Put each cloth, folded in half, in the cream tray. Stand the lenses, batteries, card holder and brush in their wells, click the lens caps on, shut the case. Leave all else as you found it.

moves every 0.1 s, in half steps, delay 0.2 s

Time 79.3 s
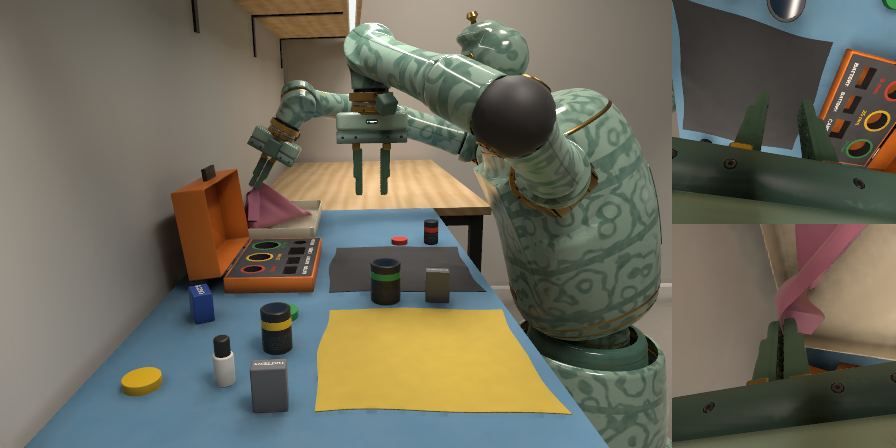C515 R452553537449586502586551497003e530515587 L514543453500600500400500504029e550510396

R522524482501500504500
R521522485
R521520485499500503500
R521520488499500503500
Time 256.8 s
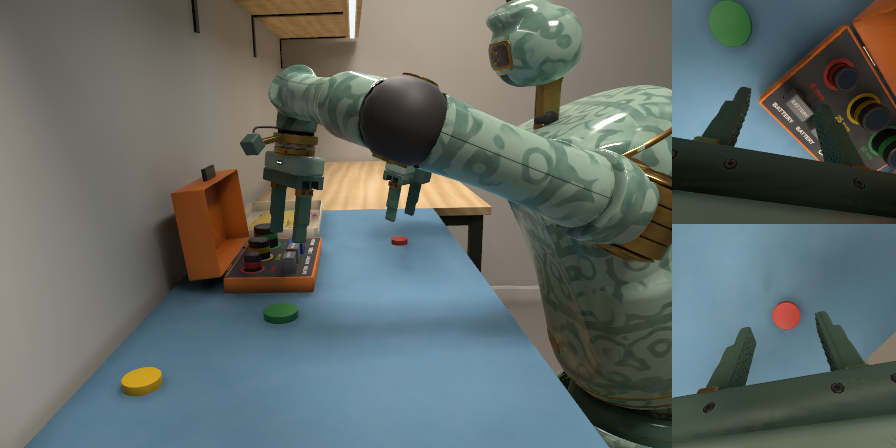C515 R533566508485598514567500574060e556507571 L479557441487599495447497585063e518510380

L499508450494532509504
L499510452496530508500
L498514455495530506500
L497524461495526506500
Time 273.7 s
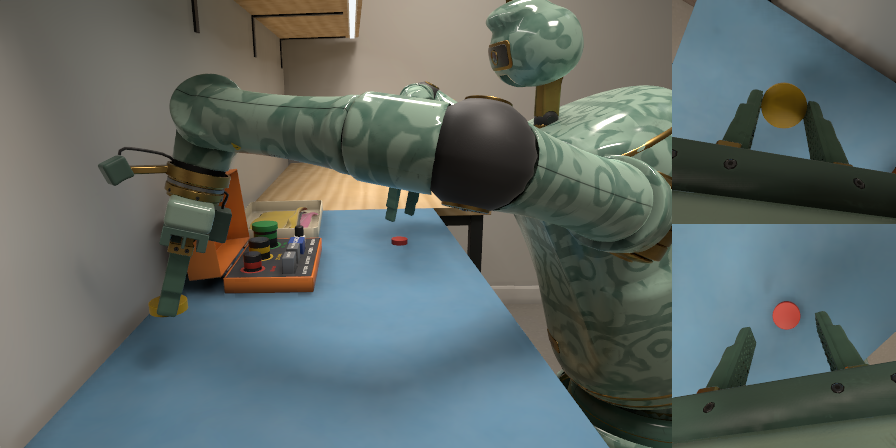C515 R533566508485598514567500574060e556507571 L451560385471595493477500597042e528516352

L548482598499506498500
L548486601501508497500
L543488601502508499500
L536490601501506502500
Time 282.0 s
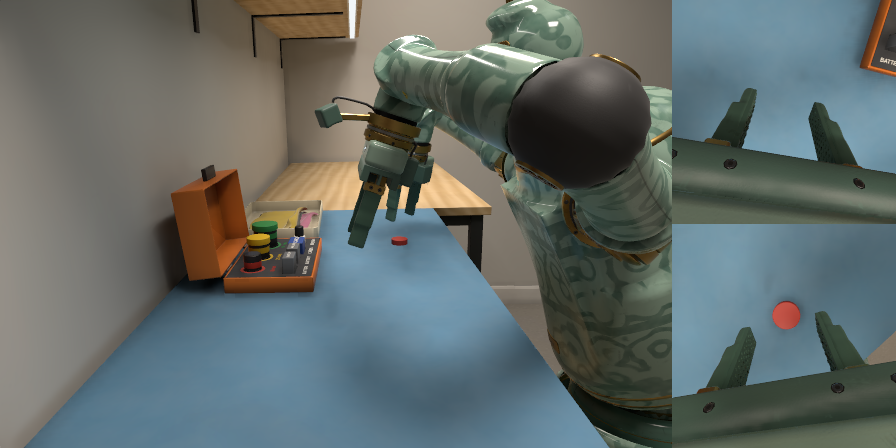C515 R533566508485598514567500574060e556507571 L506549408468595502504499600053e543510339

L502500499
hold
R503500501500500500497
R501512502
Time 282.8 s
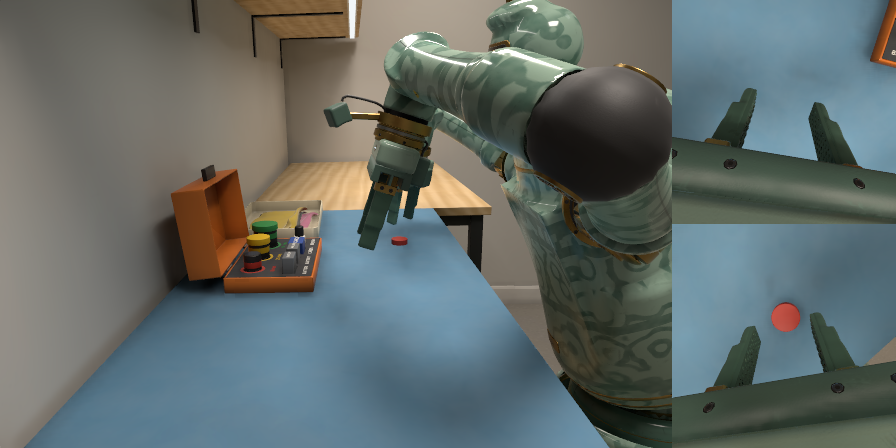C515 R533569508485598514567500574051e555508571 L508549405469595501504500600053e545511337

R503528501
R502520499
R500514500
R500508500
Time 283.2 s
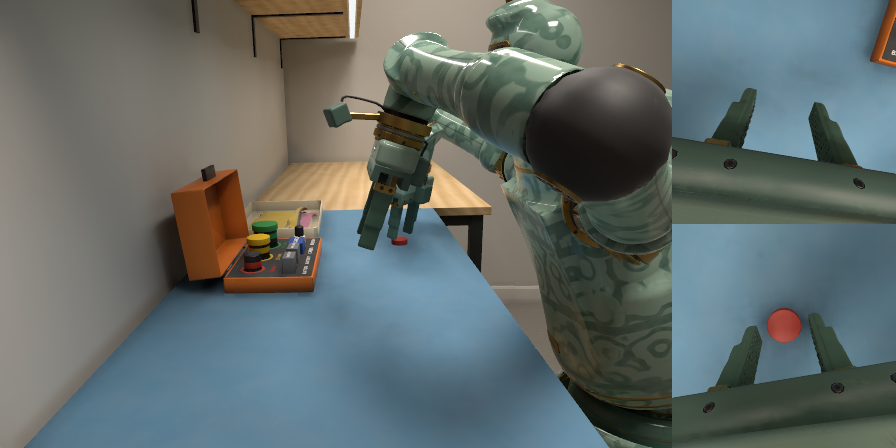C515 R533577509484598515567500574048e553512571 L508549405469595501504500600053e545511337

hold
hold
hold
R501500502501500502470
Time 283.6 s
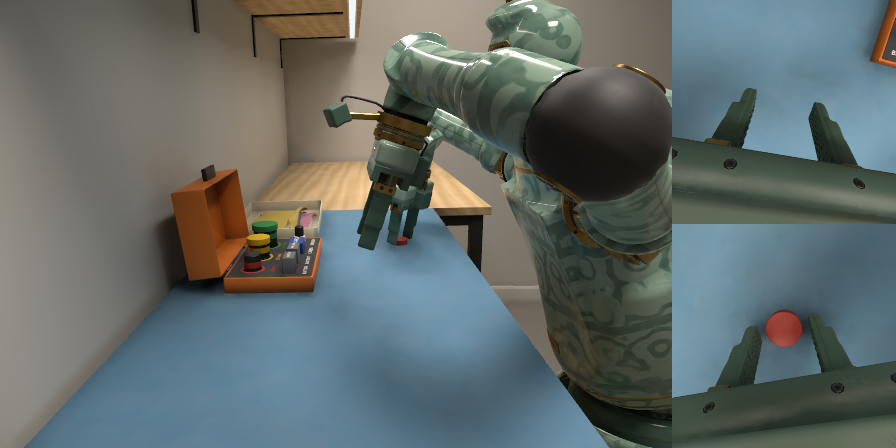C515 R533579509484598515567500574048e552513571 L508549405469595501504500600053e545511337

hold
hold
R502500499
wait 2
R499476496
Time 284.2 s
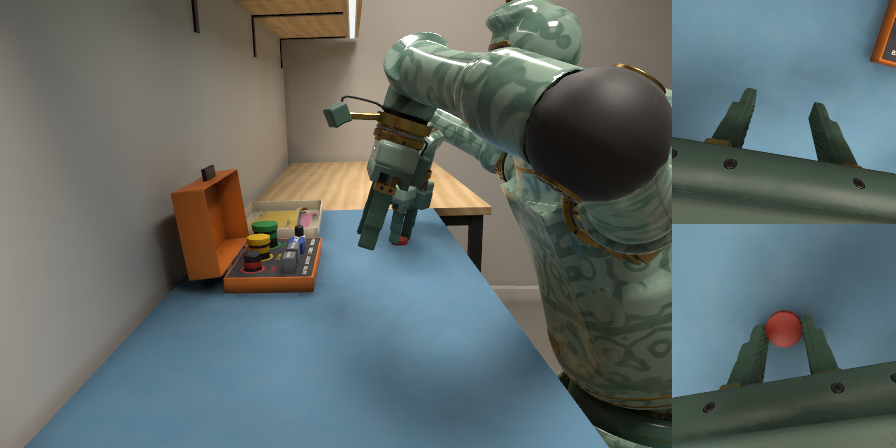C515 R533579509483597516567500574033e552513571 L508549406469595501504500600053e545511337

R496450491
R488432486
R481430479
R471442469500492500500
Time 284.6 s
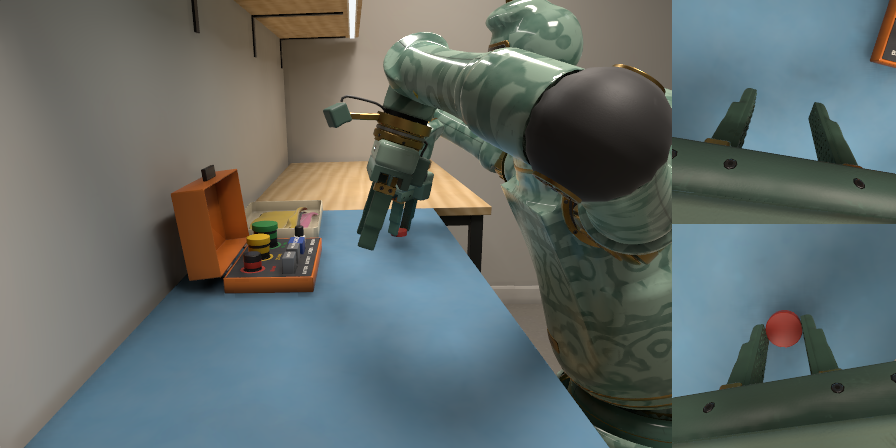C515 R532573507483597515567500574033e552510570 L508549405469595501504500600053e545511337

R463458460500484500500
R451468451498480501500
R443472442498480501500
R436476435500480500500
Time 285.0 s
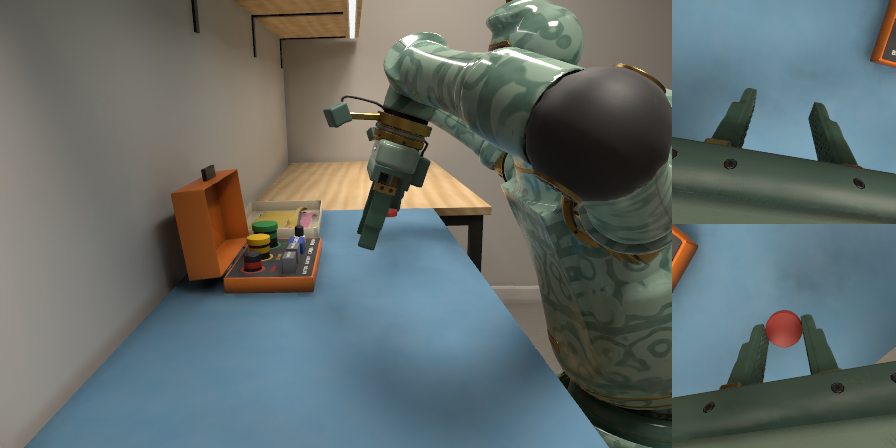C515 R525561500483597514561499579033e551503564 L508549405469595501504500600053e545511337

R429478432500478500500
R425484430499478503500
R424488433499480503500
R427492436498480501500
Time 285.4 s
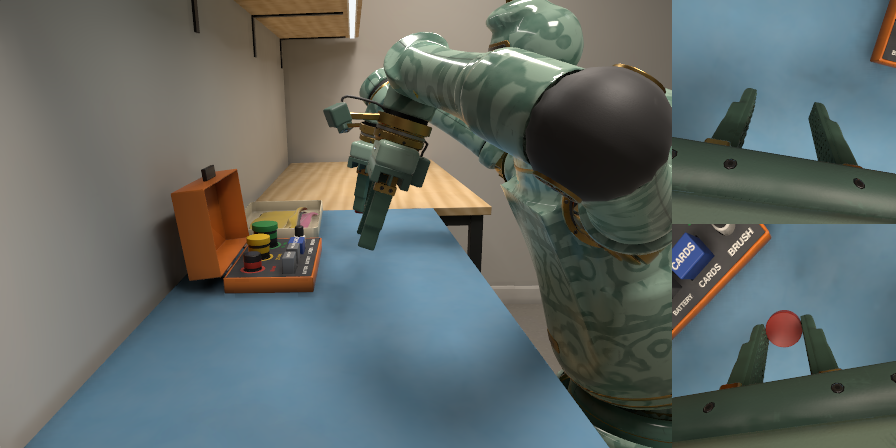C515 R510556486481598511548499588033e543500551 L508549405469595501504500600053e545511337

R426496439498480501500
R426500442499480503500
R427502444499480503500
R425502445499478503500
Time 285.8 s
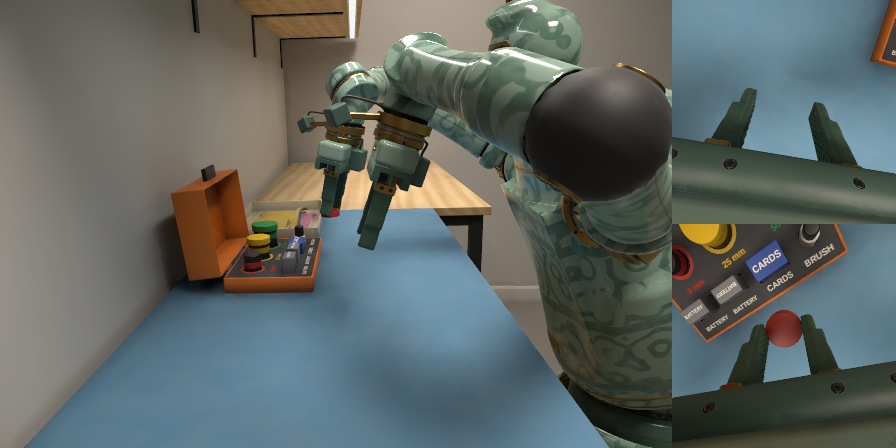C515 R494555473480598508535499594033e536500536 L508549405469595501504500600053e545511337

R424502446499478503500
R424504450499480503500
R426508456499482503500
R426520464499486503500
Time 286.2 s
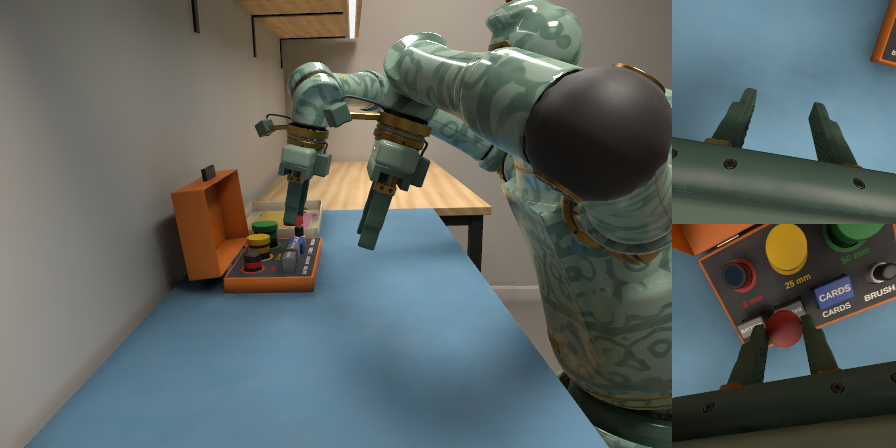C515 R478556461479598505520499598033e532504520 L508549405469595501504500600053e545511337

R430532473499492503500
R455540485499496503500
R482538495
R498522501
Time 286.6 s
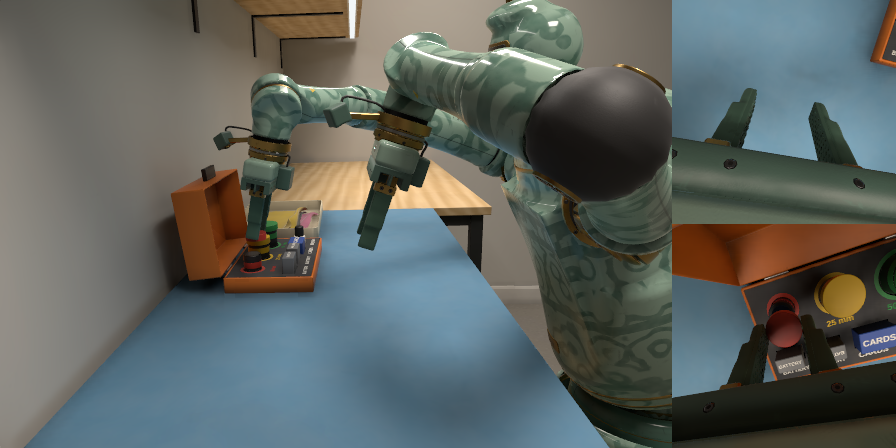C515 R463561454479598502511500599033e529512502 L508549405469595501504500600053e545511337

R501506502
hold
hold
hold
hold
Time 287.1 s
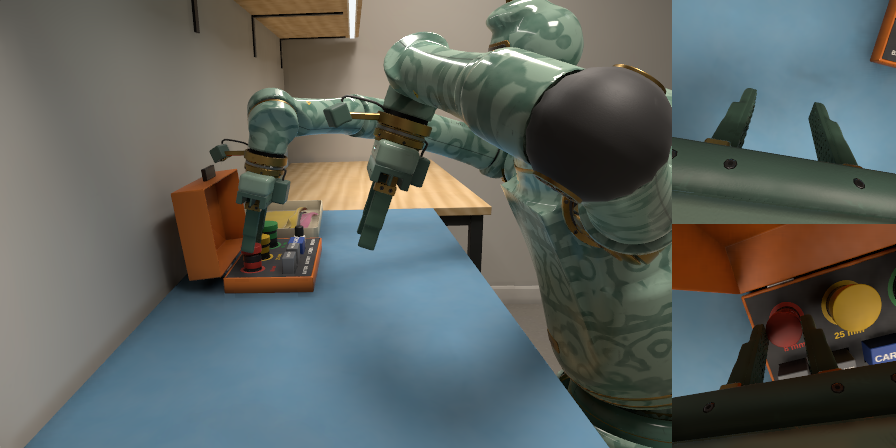C515 R462565453478597502511500599033e528515501 L508549405469595501504500600053e545511337

R501500502
R501502502
R501502502
R501502502
R503504501
R503506501
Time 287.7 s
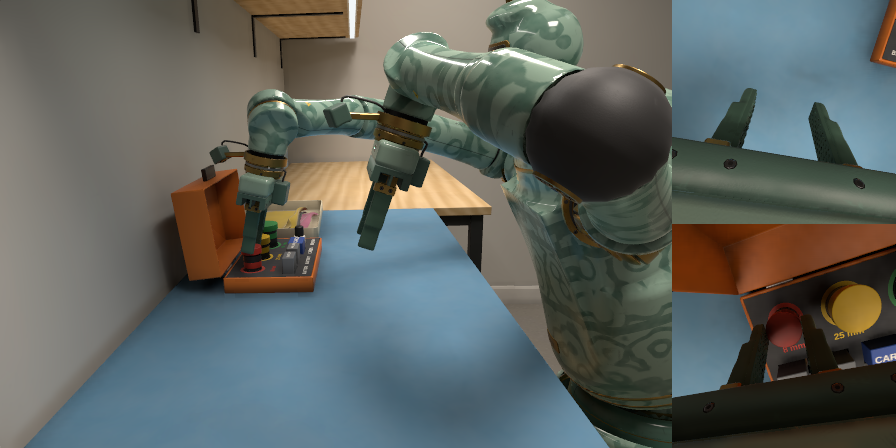C515 R462565454478597502511500599033e528516501 L508549405469595501504500600053e545511337

R502504499
R500506500
R500510500
R500506500
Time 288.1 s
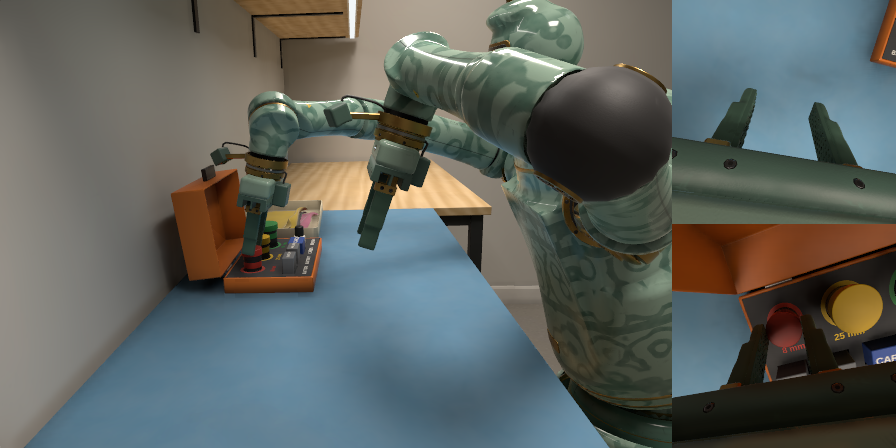C515 R462566454477597502511500599033e528516502 L508549405469595501504500600053e545511337

R500508500
R500512500
R500514500
R498514501
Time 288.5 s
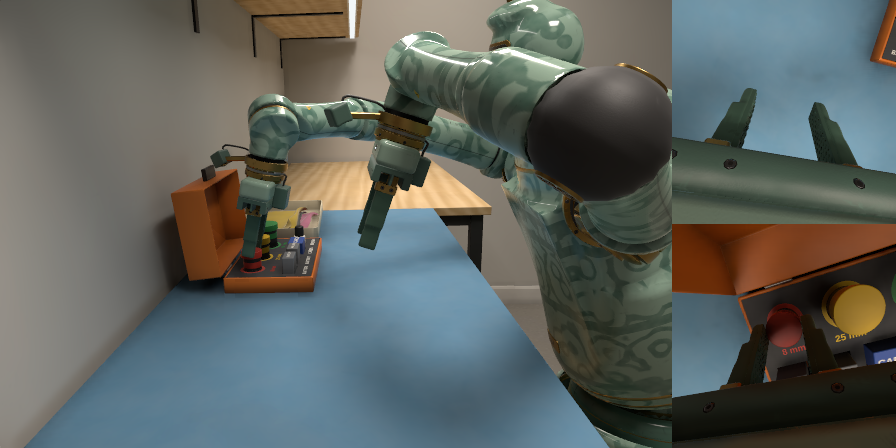C515 R462567454477597502511500599033e528517502 L508549405469595501504500600053e545511337

R498516501
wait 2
R500512500
R500508500
R500504500
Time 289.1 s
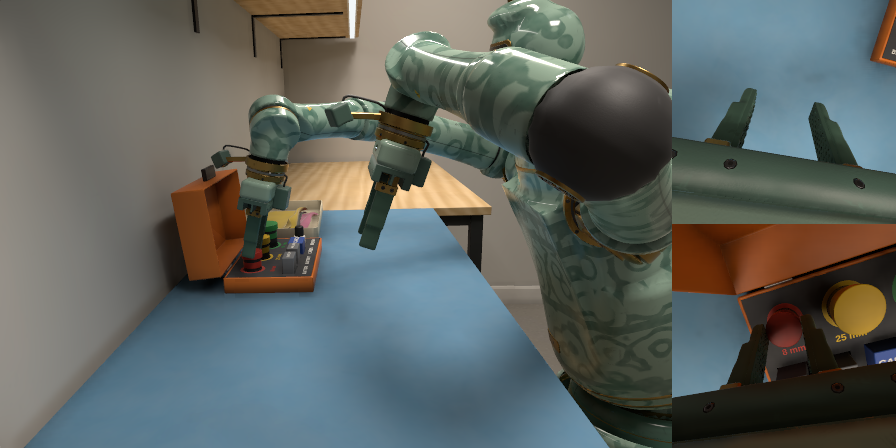C515 R462567454477597502511500599033e528517502 L508549405469595501504500600053e545511337

R500500500
R501496502
R501494502
R500492500
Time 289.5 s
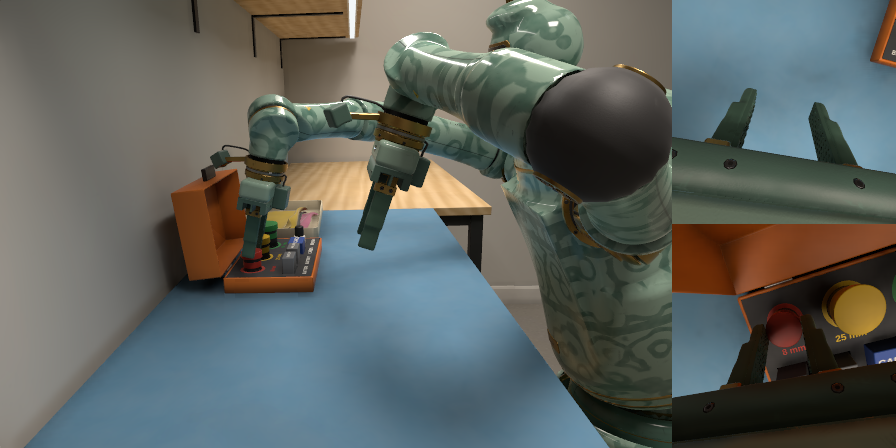C515 R462567454478597502511500599033e528517502 L508549405469595501504500600053e545511337

R502492499
hold
hold
hold
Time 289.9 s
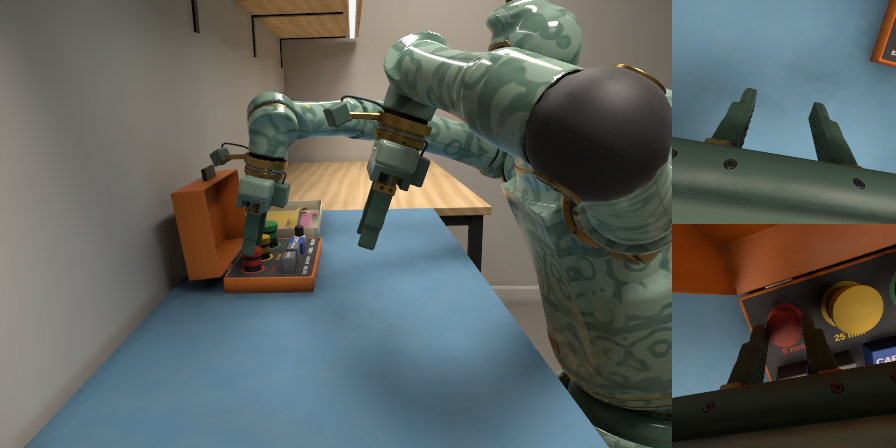C515 R462566454478597502511500599033e528516502 L508549405469595501504500600053e545511337

R500500500
R500504500
R502506499
R503504501
hold
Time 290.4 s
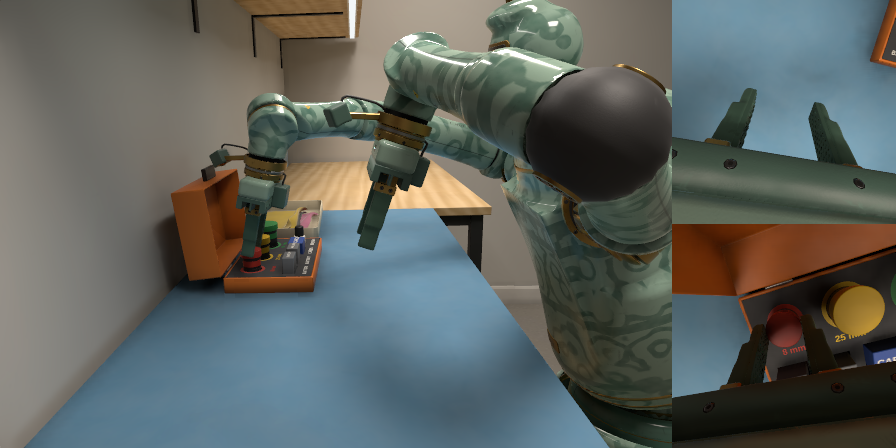C515 R462567454478597502511500599033e528516502 L508549405469595501504500600053e545511337

hold
hold
R500500500500500500508
hold
R503500501500500500511
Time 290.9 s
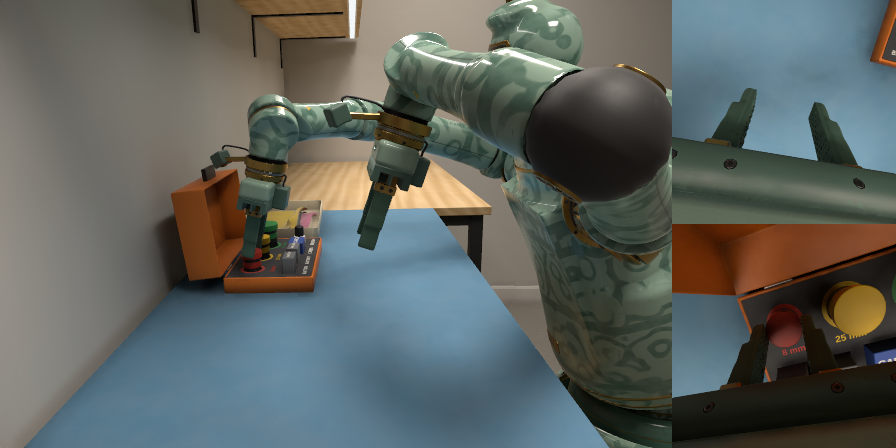C515 R462567454477597502511500599033e528516502 L508549405469595501504500600053e545511337

hold
R500498500
hold
hold
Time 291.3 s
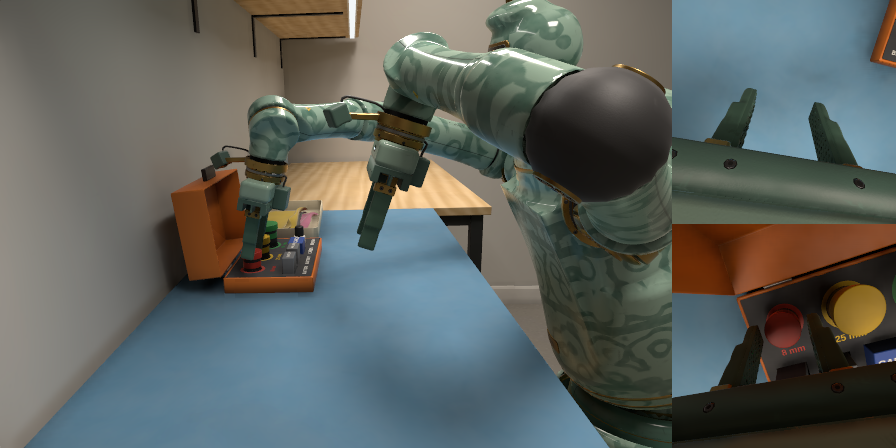C515 R462568454478597502511500599045e528516502 L508549405469595501504500600053e545511337

hold
R507476500
R512454499500500500507
R513430501500500507500
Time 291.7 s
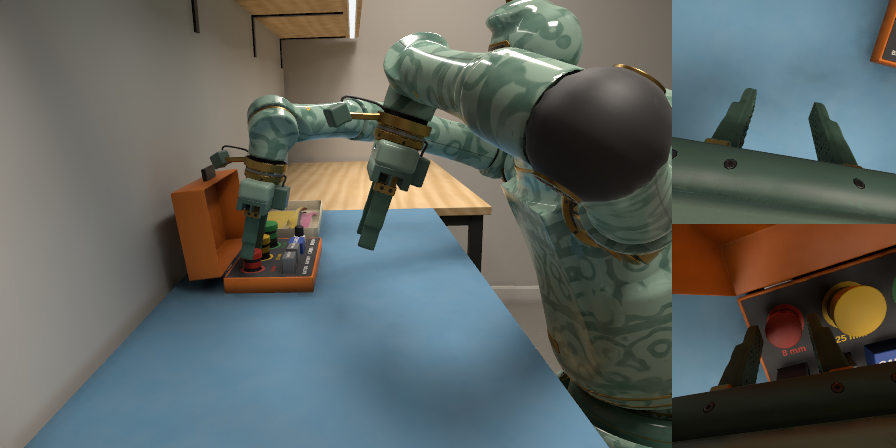C515 R462567454478597502511500599045e528517502 L508549405469595501504500600053e545511337

R512418506502498513516
R511412519503496522500
R510414532502496528510
R504418541502496530500
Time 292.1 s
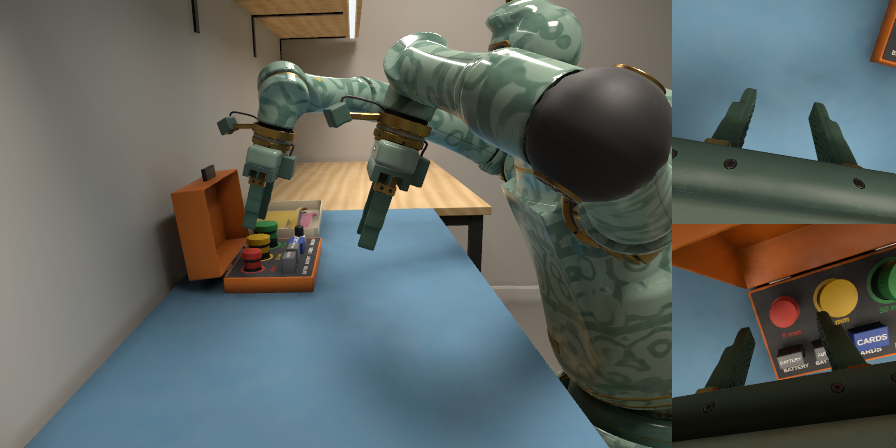C515 R465552455471596503510500600062e530508504 L508549405469595501504500600053e545511337

R491422547503496532508
R471426557503496532500
R452434560502496530504
R435458547502496523500
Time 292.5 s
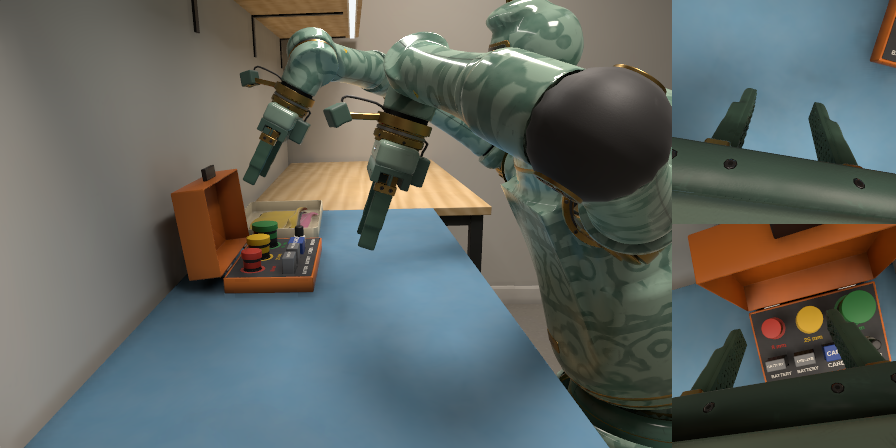C515 R464535464449586503507500600080e535497517 L508549405469595501504500600053e545511337

R429484527501496516500
R439506511501498509500
R455516505
R477512502
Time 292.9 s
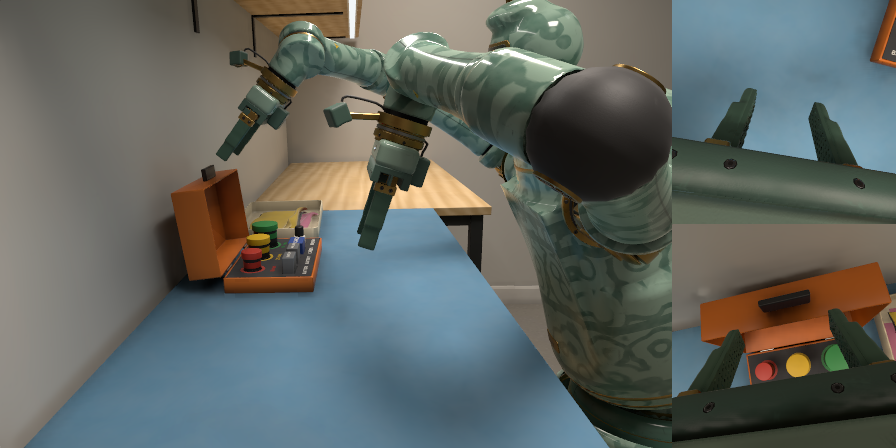C515 R450528472437577502504500600084e536497522 L508549405469595501504500600053e545511337

R493506500
hold
hold
R497502499
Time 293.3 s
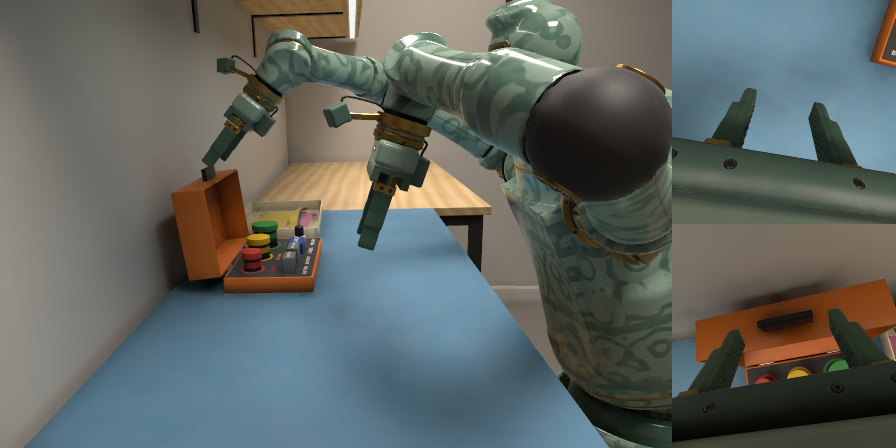C515 R445530473436577503504500600084e534500519 L508549405469595501504500600053e545511337

R494506499498500501495
R490512500
R488514501500500500493
R487516502
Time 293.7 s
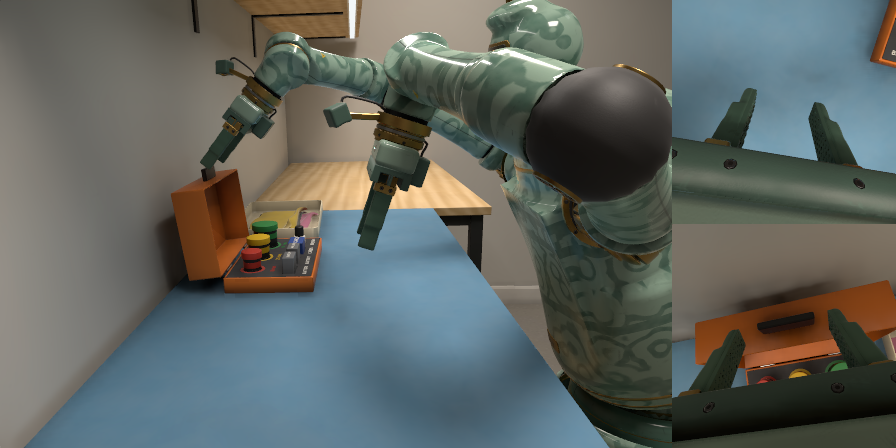C515 R444531473436577502504500600078e533501519 L508549405469595501504500600053e545511337

R488514501
R491512501
R493508500
hold
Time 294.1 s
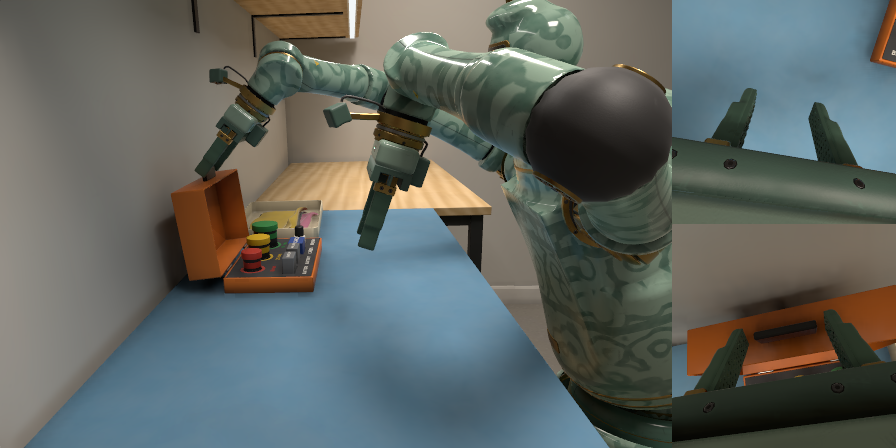C515 R441535473436577502504500600075e532503518 L508549405469595501504500600053e545511337

hold
hold
R503498501500500500494
hold
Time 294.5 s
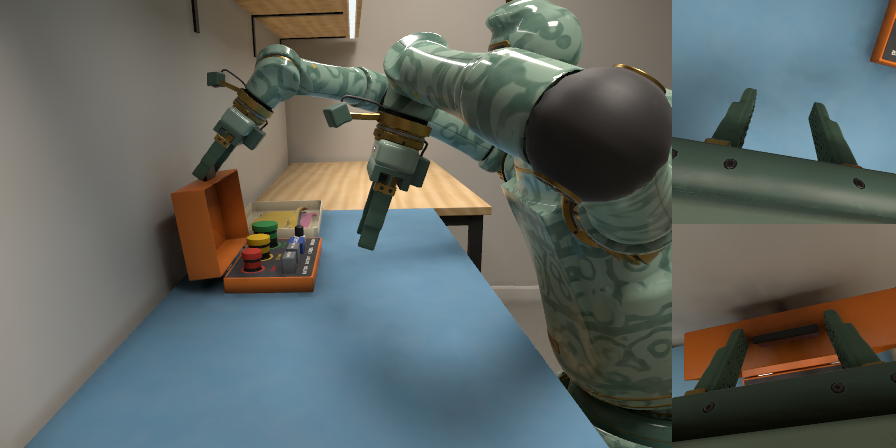C515 R440536473436577502504500600075e531505517 L508549405469595501504500600053e545511337

R500498500500500500494
hold
R502498499500500500494
R503498501
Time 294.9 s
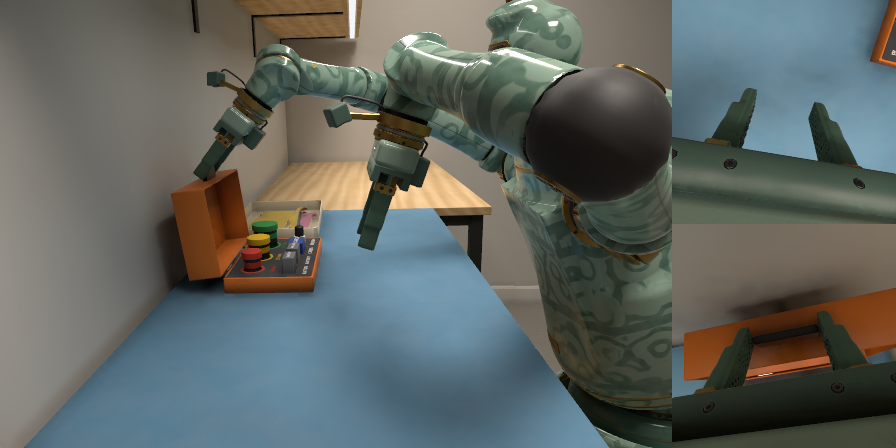C515 R440535473436577502504500600063e531504517 L508549405469595501504500600053e545511337

R503498501500500500494
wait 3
R509498499
R514496500501500502500
R520494498
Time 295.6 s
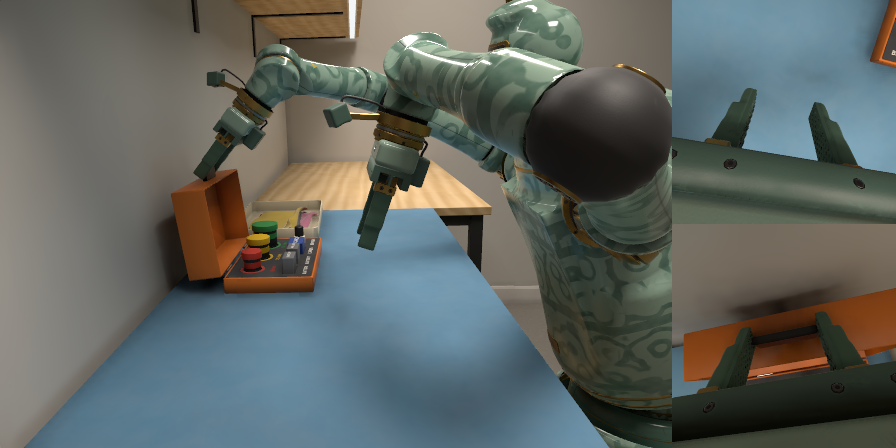C515 R440535473436577502504500600060e531505517 L508549405469595501504500600053e545511337

R525494497500500500500
R530494498
R535494498498500501500e506494530
R538496498e509492530
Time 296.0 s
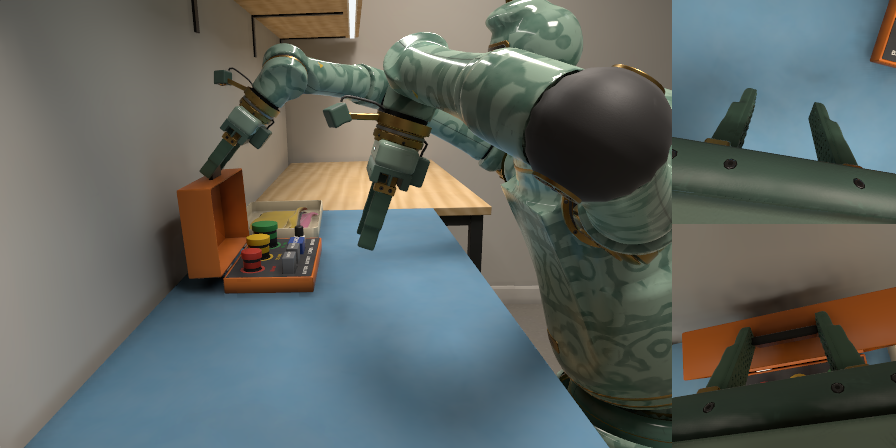C515 R444535473435576503504499600060e532502520 L508549406469595501504500600053e545511337

R542496498498500501500
R545498498
R545500498498500501500
R547504497
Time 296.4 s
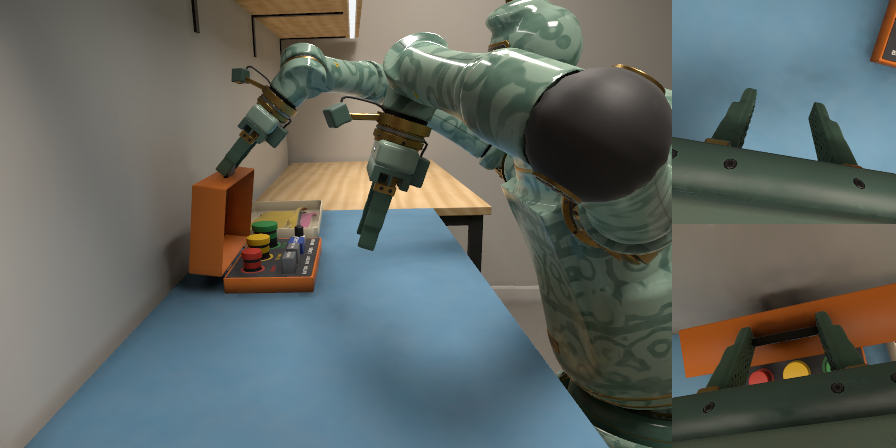C515 R451534473433575503504499600060e534500526 L508549405469595501504500600053e545511337

R547506497498500501500
R545508498
R544510496498500501500
R542512498
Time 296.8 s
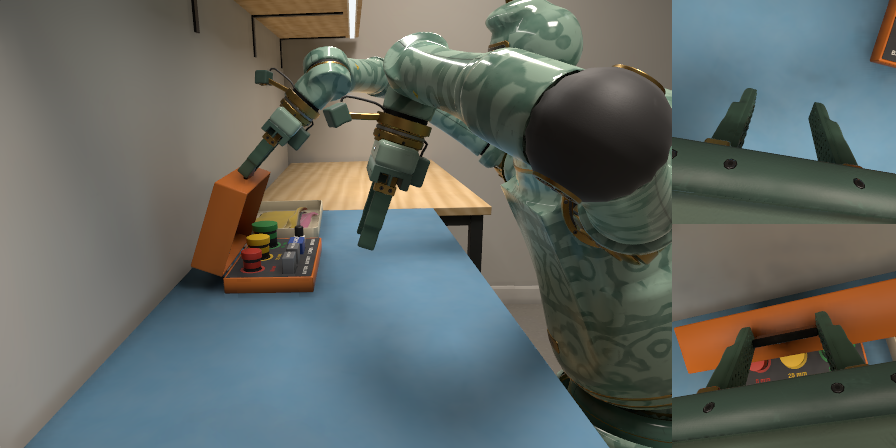C515 R460535472432573503504499600060e537497532 L508549405469595501504500600053e545511337

R542514498
R542516498500500500500
R542518498498500501500
R539520497498500501500
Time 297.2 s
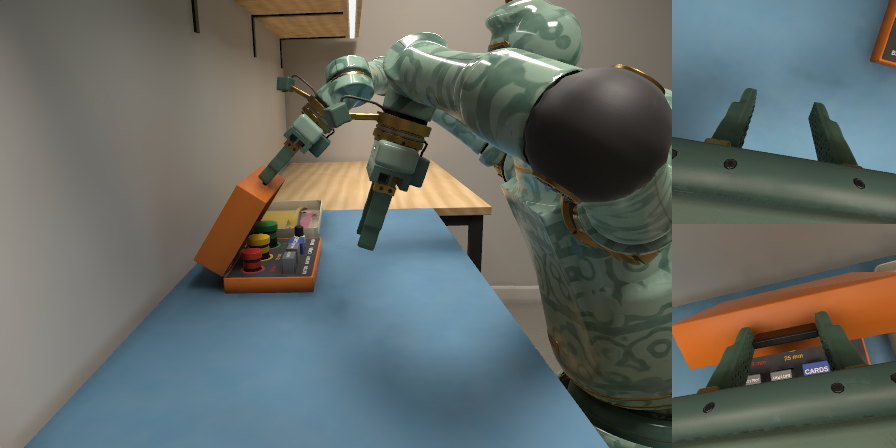C515 R469538472431572503504499600060e539495535 L508549405469595501504500600053e545511337

R538522498498500501500
R537526497498500501500
R535526498498500501500
R532528497498500501500
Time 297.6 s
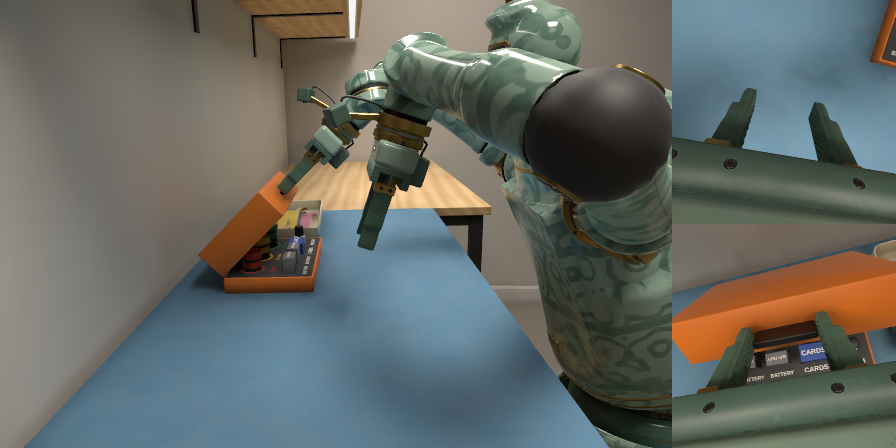C515 R477543472430571503504500600060e541495538 L508549405469595501504500600053e545511337

R530528498
R528530498498500501500
R526532499
R523532498498500501500
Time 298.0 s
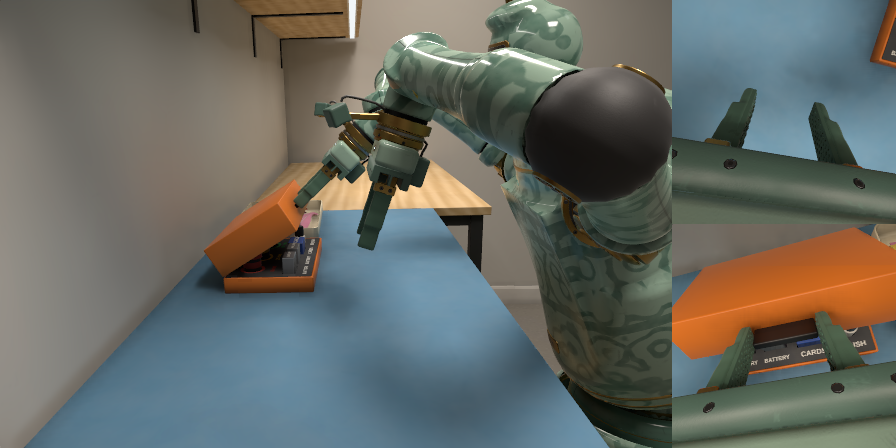C515 R483550472428570503504500600060e540495538 L508549405469595501504500600053e545511337

R520532498
R519530499500500500500
R516530499498500501500
R513528498
